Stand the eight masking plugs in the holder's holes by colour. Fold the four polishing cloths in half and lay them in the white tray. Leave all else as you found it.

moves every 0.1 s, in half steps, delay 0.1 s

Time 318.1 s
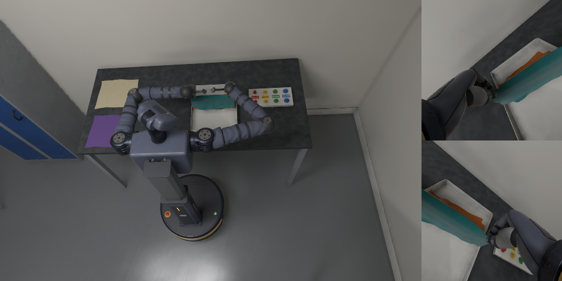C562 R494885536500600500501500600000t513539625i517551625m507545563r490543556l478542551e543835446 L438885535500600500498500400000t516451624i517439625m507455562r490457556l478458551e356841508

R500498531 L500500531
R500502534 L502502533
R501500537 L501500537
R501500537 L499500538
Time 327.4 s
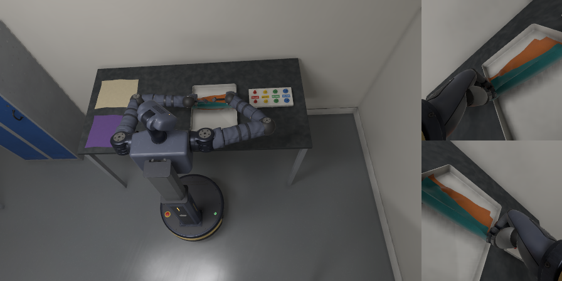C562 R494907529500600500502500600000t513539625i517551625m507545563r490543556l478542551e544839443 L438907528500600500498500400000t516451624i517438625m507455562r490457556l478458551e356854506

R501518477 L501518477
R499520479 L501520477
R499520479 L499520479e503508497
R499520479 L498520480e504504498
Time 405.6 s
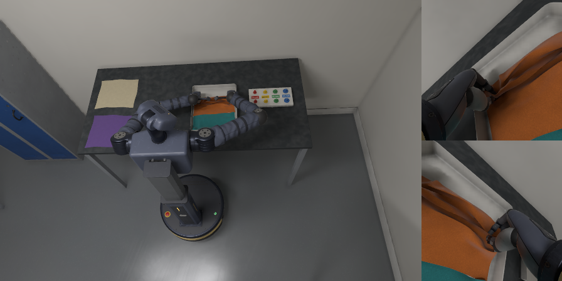C562 R496929550500600501501499600000t515541623i516555623m506545563r490543556l478542551e536846464 L440929552500600503498503400000t508458622i517449624m506455563r490457556l478458551e363871499

R502486501 L499486502
R500484500 L499484502
R499480502501500498500 L499482502
R497478503 L497478500
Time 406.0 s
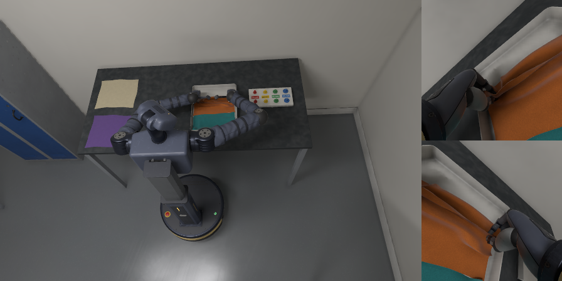C562 R496926550500600501501499600000t515541623i517555623m506545563r489543556l478542551e536845463 L440926552500600502498502400000t508458622i517449624m506455563r490457556l478458551e363869499

R498474506 L496474502
R498472506 L497470503
R499470504 L499470504
R499468507 L498470506
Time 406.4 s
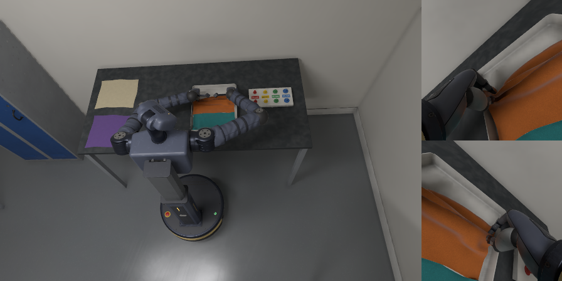C562 R495920551500600502501498600000t515541623i517555623m506545563r489543556l478542551e537843462 L439920553500600502498502400000t508458622i517449624m506455563r490457556l478458551e362867501

R498466509502500501500 L496468507e497470513
R498464512503500500500 L498464512503500500500e496456517
R499460514503500500500 L499462514e499462514
R499460517503500500500 L499460517503500500500e502474510
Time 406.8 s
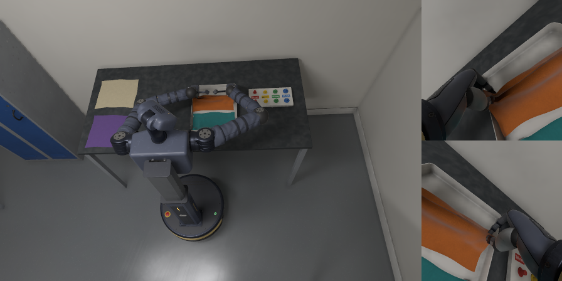C562 R495911554500600503501497600000t515541623i517555623m506545563r489543556l478542551e537841463 L439911556500600504498504400000t508458622i517449624m506455563r490457556l478458551e361860503

R501458521503500500500 L499460520e502478507
R499458523503500500500 L499460523503500500500
R498460524503500500500 L499462523503500500500
R500466526503500500500e493486515 L499468523504500501500
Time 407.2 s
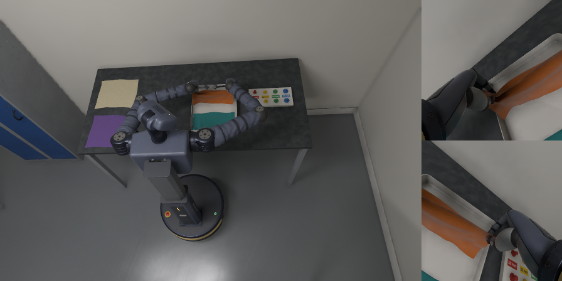C562 R495902559500600506501494600000t515541623i517555623m506545563r489543556l478542551e536839464 L439903560500600506498506400000t508458622i517449624m506455563r490457556l478458551e362855505

R500468526504500501500e493484515 L498472524506500499500
R500474526506500499500 L498476527506500499500e503474505
R501476527508500499500 L498478527507500501500e505466507
R499478530508500499500 L500478528507500501500e507474504
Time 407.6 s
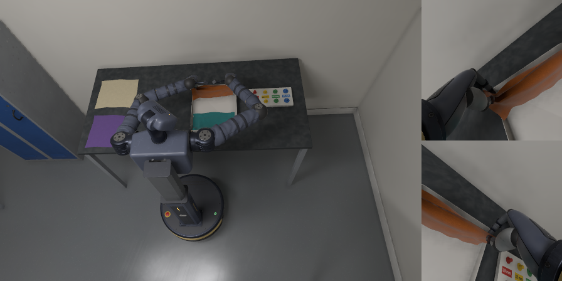C562 R495896565500600510501490599000t515541623i517555623m506545563r489543556l478542551e535837467 L439897566500599510498510401000t508458622i517449624m506455563r490457556l478458551e363850506

R500480531507500501500 L499482530508500499500e506484502
R500482534507500501500 L499484533508500499500
R500484534508500499500 L499486533507500501500
R500488528 L500488528506500499500
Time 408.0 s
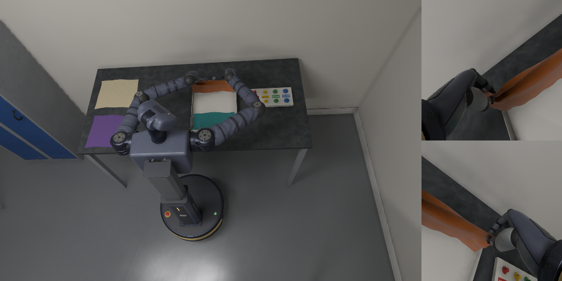C562 R495893572500599515501485599000t515541623i517555623m506545563r489543556l478542551e532836471 L439894573500599515498515401000t508458622i517449624m506455562r490457556l478458551e365847506

R499494520504500501500 L499492520
R500496510 L500496510503500500500
R500498503
R500498500501502498500
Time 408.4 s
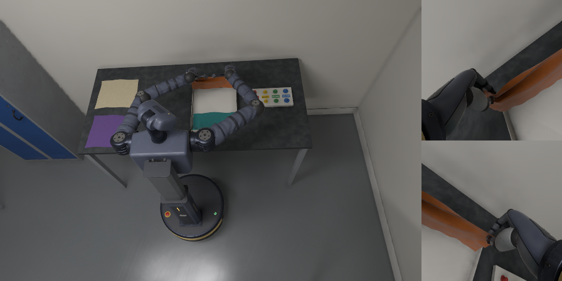C562 R495891576500599517501483599000t515541623i517555623m506545563r489543556l478542551e531836472 L439893577500598517498517402000t508458622i517449624m506455562r490457556l478458551e366847506

hold
R500500500500500500500
hold
hold
